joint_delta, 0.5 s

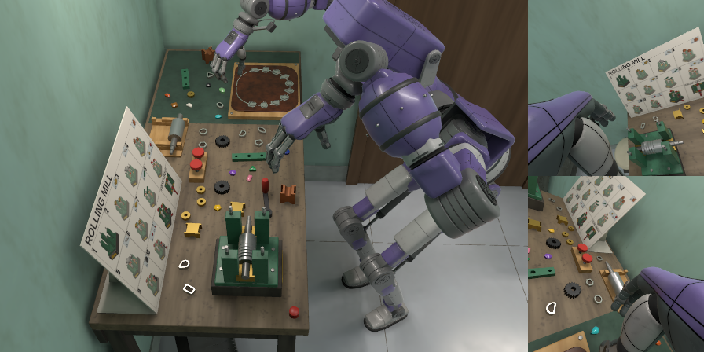R joints 128 104 -86 112 99 -61 -12, 419 -442 160, 1 0 -100, 95 32 1, 44, tips 15 18 124, 21 76 125, 4 77 125, -12 77 122. L joints 157 49 -74 111 92 -103 63, 458 158 401, 0 0 -100, -100 0 0, 96, tips 15 12 123, 21 -106 124, 4 -106 125, -13 -107 122. Torso joints 312. Base. Camera 756 785 1095, -23 -63 -74, -94 34 -1

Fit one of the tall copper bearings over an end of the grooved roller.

R459506472410220522939501t500500500i500500500m500500500r500500500 L498501499502499501501500 T501 B500500500
